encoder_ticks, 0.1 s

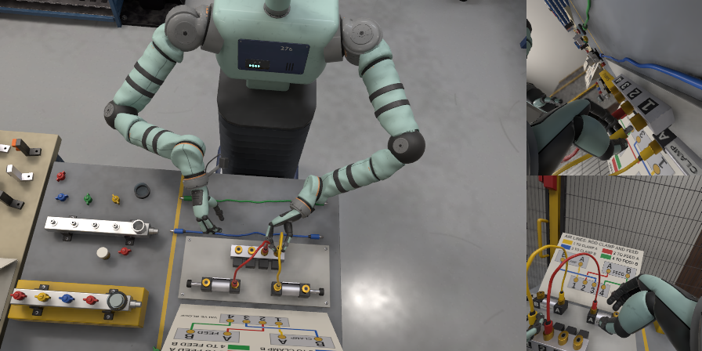R joints 38 44 -33 120 49 -79 103, 515 -110 1052, 25 53 -81, 97 -20 17, 21, tips 13 23 104, 18 56 106, 3 56 105. L joints 77 41 -114 99 -31 -61 76, 541 59 940, 97 -1 -23, 0 100 -3, 10, tips 13 -27 104, 18 -50 105, 4 -50 105. Torso joints 321. Base. Camera 859 -43 2120, -42 4 -91, -5 100 6
2475,2544,1678,3409,2609,1147,3224,21,13,23,104,18,56,106,3,56,105,2923,2517,748,3177,1701,1353,2908,10,13,-27,104,18,-50,105,4,-50,105,321,0,0,2048

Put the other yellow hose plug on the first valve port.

2475,2544,1678,3408,2609,1147,3224,21,13,23,104,18,57,106,3,56,105,2915,2510,748,3166,1694,1354,2912,0,15,-46,97,17,-38,100,4,-44,102,321,0,0,2048
